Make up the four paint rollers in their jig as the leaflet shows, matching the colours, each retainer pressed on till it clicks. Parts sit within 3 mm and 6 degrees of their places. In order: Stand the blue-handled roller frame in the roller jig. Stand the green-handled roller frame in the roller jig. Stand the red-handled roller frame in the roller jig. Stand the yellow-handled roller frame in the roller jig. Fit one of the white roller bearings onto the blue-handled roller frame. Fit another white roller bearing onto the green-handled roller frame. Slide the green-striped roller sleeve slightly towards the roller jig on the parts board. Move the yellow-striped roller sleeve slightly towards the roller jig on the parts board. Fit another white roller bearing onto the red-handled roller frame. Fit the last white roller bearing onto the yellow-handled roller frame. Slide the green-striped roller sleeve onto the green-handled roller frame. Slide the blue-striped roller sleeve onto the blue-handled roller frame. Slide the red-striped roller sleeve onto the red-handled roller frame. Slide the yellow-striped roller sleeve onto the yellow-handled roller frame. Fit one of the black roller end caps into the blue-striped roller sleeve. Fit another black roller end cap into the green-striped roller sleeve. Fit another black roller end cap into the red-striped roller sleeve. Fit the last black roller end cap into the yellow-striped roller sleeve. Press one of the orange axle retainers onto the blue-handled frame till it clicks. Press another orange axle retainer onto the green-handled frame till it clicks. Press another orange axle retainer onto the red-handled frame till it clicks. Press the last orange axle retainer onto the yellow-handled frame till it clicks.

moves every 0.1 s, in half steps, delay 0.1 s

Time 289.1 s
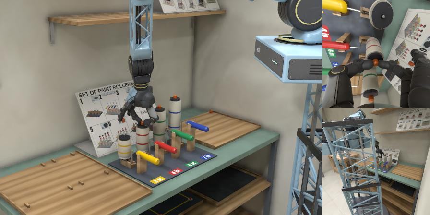C518 R483647637501597525420486558010t500481657i530600674m500514660r470599674e496476572

R500500500i500496502r500497501
R500498500
hold
Rt500505498i500499501m500492497r500499501
Rt500503499m500495498r500501500
Ri500502499m500496498r500502499
Rt500501499i500501499m500498499r500501499
R500498500t500500499i500500499m500499500r500499500e498502492
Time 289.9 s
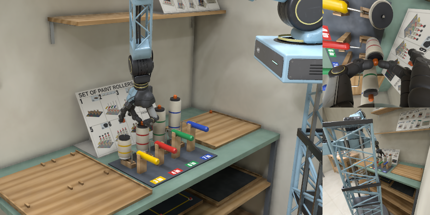C518 R483647637501597525420486558010t500481657i530596676m500514661r470596676e496476572

Rt500499500i500499500m500500499
R500496500t500499500
R500486500t500499500m500501499
R500470500t500497500m500503500
R505450505t500494500i500510495m500508500r500510495
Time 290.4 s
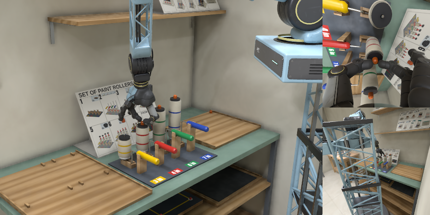C518 R483644637501597525420486558012t500480657i530595676m500515660r470595676e496475570

R512434514t500494500i500519490m500508500r500519489
R523424534i500518490r500520488
R534422554501500498500t500499501i500516489r500518488
R543428568i500512491r500512491e528450522
R547436573502500500500i500510492r500508494e529454536
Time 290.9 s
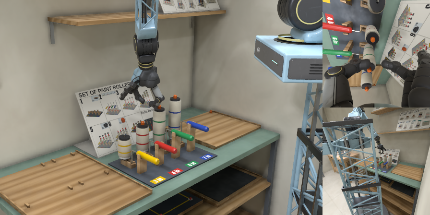C518 R488626646501597526420486558026t500474658i530616664m500523660r470618662e502461570

R552448580r500505496
R556458585504500499500
R559472589504500501500
R559482589504500501500
R557490591504500501500
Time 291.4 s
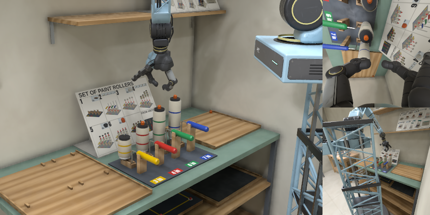C518 R502614668501596528420484557026t500474658i530624657m500524660r470625657e512450587

R557498589504500501500e541490593
R556500587505500503500e548490595
R556498587505500503500e557490597
R558498587505500503500e563488600
R558500587507500502500e569492597
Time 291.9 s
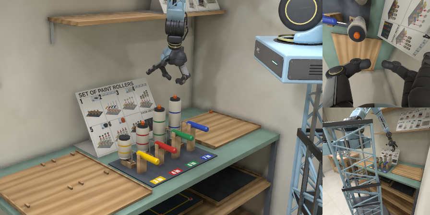C518 R519613695499595533420480556026t500474658i530624657m500524660r470625657e527447617

R556500587507500502500e572494594
R559498589505500503500e575498591
R559498591505500503500
R561502592505500503500
R559508591505500503500
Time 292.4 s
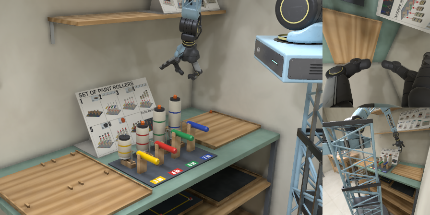C518 R533614717497593537420476555026t500474658i530624657m500524660r470625657e541447636

R557514589
R556526587502500501500
R554538586502500500500
R552550580501500498500
R547562573
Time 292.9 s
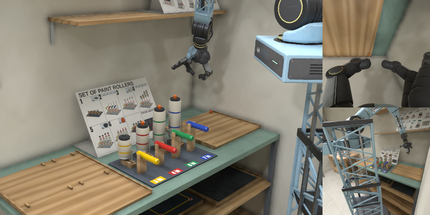C518 R548621741497592538420475555026t500474658i530624657m500524660r470625657e555456654

R543572568499500496500
R540578564497500495500
R534584557497500495500
R534584557499500494500
R536584557499500494500
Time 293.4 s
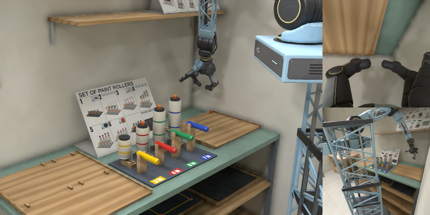C518 R560643761502594535419481555026t500474658i530624657m500524660r470625657e554485669

R534584557497500495500
R534586556497500495500
R534584556499500494500e505622521
R533578552499498496500e512616518
R527568545499498496500
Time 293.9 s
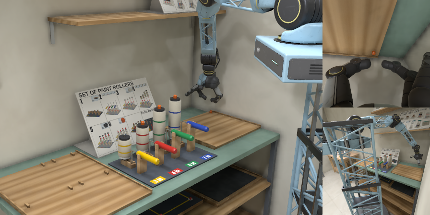C518 R570666776507595531418488556026t500474658i530624657m500524660r470625657e555517675

R521550534
R512534524501500498500
R508516515
hold
hold
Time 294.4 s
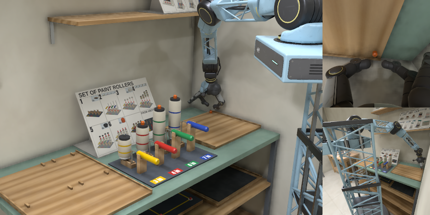C518 R573674782509595531418490556026t500474658i530624657m500524660r470625657e558530676

hold
hold
hold
R500512500
R500524500
R500534498
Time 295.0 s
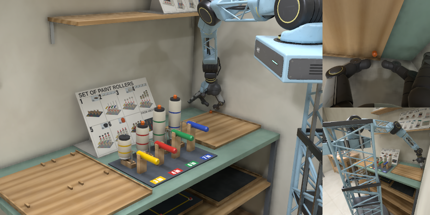C518 R573675782509595531418490556026t500474658i530624657m500524660r470625657e558531676

R500534498
R500526500
R502518500
hold
hold
